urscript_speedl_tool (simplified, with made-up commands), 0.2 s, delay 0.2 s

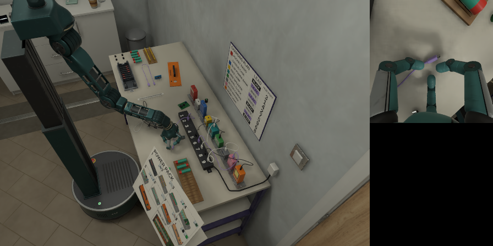R -71 1289 899, -2 99 -17, -93 -8 -35, 26, tips 0 -25 141, 17 10 136, -17 10 137. Base. Camera 1298, 1 77 64, 100 -1 0

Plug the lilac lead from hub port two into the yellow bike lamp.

speedl(in_tool([0.000, 0.000, 0.000, 0.00, 0.00, 0.00]), a=5)
rq_move(217)
set_thumb([0.000, 0.000, 0.000])
set_index([0.000, 0.000, 0.000])
set_middle([0.000, 0.000, 0.000])
set_base([0.000, 0.000, 0.00])
